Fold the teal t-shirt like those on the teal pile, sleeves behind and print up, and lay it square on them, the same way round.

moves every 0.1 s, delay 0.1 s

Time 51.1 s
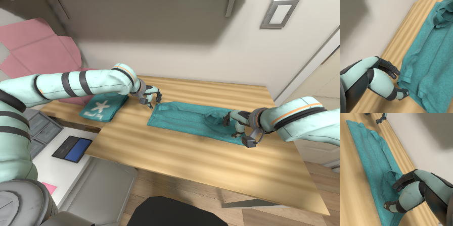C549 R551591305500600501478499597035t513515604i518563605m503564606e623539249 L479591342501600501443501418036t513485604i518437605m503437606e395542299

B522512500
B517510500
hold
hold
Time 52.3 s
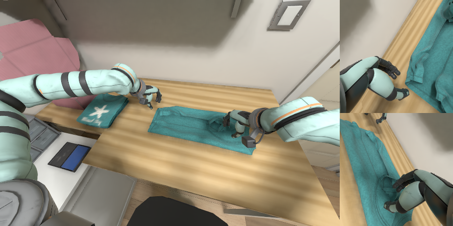C550 R551591304500600500478500597035t513515604i518563605m503564606e623538248 L479591341501600500443501418036t513485604i518437605m503437606e395542298

R501499504500496500500t500501500i500499500m500499500 L500499498500503500500
R502499510500493500500 L499500496500506500500
R504499512500491500500t500505499i500497499m500498499 L499499494500508500500
R504498512500490500500t500501500i500499500m500499500 L499498493500509500500
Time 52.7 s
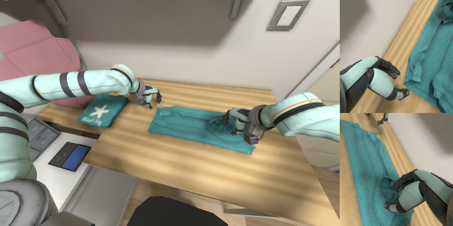C550 R552591308500600500467500594031t513518604i518561605m503562605e623539248 L479591339501600500435500424036t513485604i518437605m503437606e393542297

R504498513501489500500t500504500i500498500m500498500 L498498493500510499500
R504499514501488500500t500500501 L498499492500511499500
R504499515500488500500t500503500 L499499492500512500500
R504499515500488500500t500508498i500495499m500497499 L498499492500513500500
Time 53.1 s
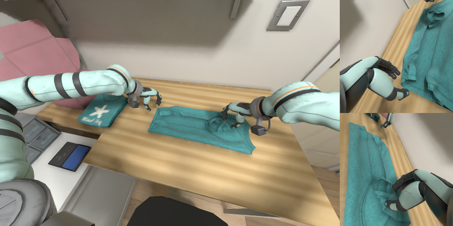C550 R554591316500600500450500587028t513520605i518560605m503561605e623541249 L478591337501600500422501437036t513485604i518437605m503437606e391542295

R504500515500487500500t499500500i500499500m500499500 L498499491500513499500
R504500514501487500500t500499500i500499500m500498500 L498499490500513499500
R504500513501488500500t500501500 L498499491500514500500
R504500513500488500500t500500501i500499500m500498500 L498499491500515500500
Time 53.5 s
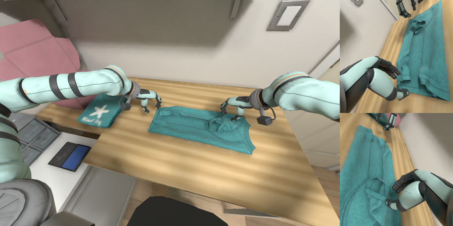C550 R555592322500600500434500575023t513522604i518558605m503558605e622544251 L477592333502600500411502455036t513485604i518437605m503437606e389542292

R504500513500489500500t500503500m500499500 L498499490500515500500
R503500511500490500500t500499500m500499500 L499499490500514499500
R503500509500490500500t500503499 L499499490500514499500
R502501508501491500500t500499500i500499500m500499500 L498499490500514500500
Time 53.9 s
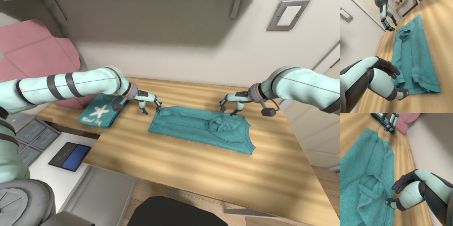C550 R557592327500600499424500565022t513523604i518557605m503557605e620547255 L477592329503600500404503473036t513485604i518437605m503437606e388542291

R502503507501492500500t500503500 L498499490500514500500
R502505506500492500500t500499500 L498499491500514500500
R502507506500493500500t500502500m500499500 L498499491500514500500
R501509506501494500500t500498500 L498499491500513500500
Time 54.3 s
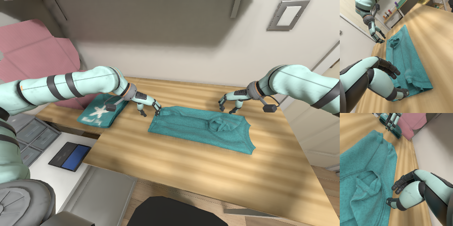C550 R557595330500600500417500555020t513524604i518557605m503556605e617551258 L476592325503600500400503495036t513485604i518437605m503437606e387543291

R501509505501495500500 L499499492500512500500
R501510503500495500500t500499500i500499500 L499499492500511500500
R501510502500496500500t500503500 L499499492500510499500
R500509502500497500500t500500501 L499499493500509500500
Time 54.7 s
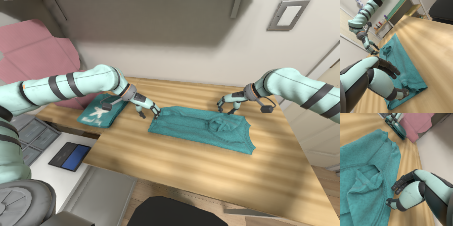C550 R558600333499600500413500548020t513523604i518556605m503556605e615555260 L475592322504600500401504512036t513485604i518437605m503437606e388545291

R500508501500497500500t500503500m500499500 L499499494500508500500
R500506500500497500500t500499500m500500501 L499498495500507500500
R500503500m500500501 L499498496500504500500
Rm500501500
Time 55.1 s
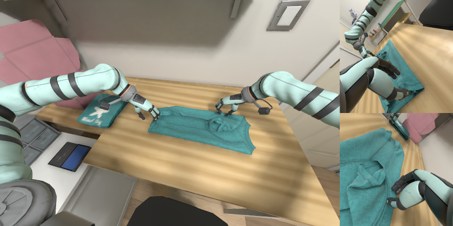C550 R558603334499600499411500545019t513524604i518556605m503556606e614557261 L475592320504600499403504522036t513485604i518437605m503437606e388545292

Rm500500499
hold
R500498498
R500498495
R499498492
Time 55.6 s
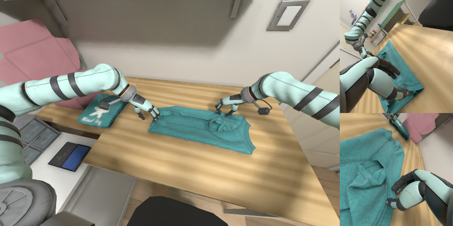C550 R558603332500600500411500545020t513523604i518556605m503556605e615557260 L475592320504600499403504522036t513485604i518437605m503437606e388546292

R499499491
R498499490501500500500
R498499488
R498499487
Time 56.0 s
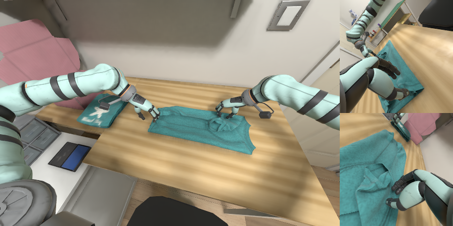C550 R557603329500600501411499545020t513523604i518556605m503556605e617557258 L475592320504600499403504522036t513485604i518437605m503437606e388546292

R497499487
R498498486
R498499485500500499500e505495494
R497499485
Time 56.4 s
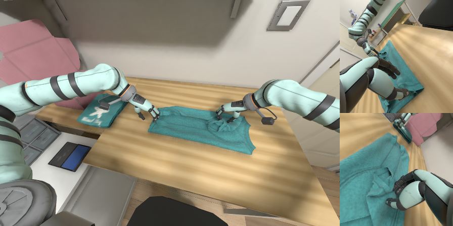C550 R556604322501600501411500545020t513523604i518556605m503556605e620555255 L475592320504600499403504522036t513485604i518437605m503437606e388546292

R497499484
R498499483
R497499483
R498499483
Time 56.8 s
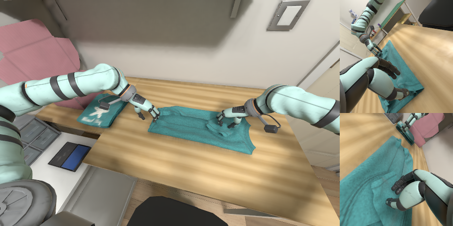C550 R555604316501600501411500545020t513523604i518556605m503556605e622554251 L475592320504600499403504522036t513485604i518437605m503437606e388546292

R497499482
R497499482
R498499483
R498499485
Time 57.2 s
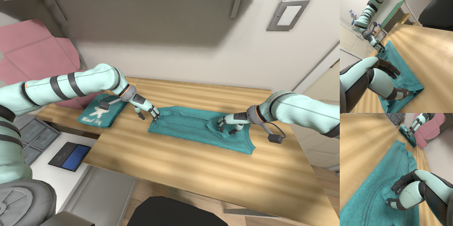C550 R554604309501600501411500545020t513523604i518556605m503556605e625553247 L475592320504600499403504522036t513485604i518437605m503437606e388546292

R497499486
R498498487
R498497489
R497496490
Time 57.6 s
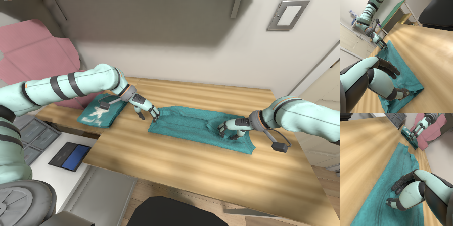C550 R552603303501600501411500545020t513523604i518556605m503556605e626552244 L475592321504600499403504522036t513485604i518437605m503437606e388546292

R497494492
R498491493
R498489494
R498489494
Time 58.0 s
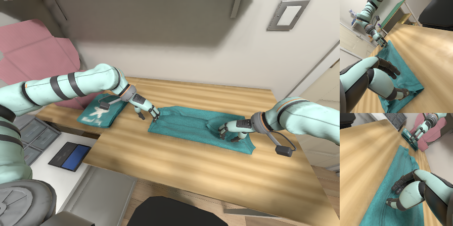C550 R551600300501600501411500545020t513523604i518556605m503556605e627550243 L475592321504600499403504522036t513485604i518437605m503437606e388546292

R498489495
R498491496
R499494498
R500497499
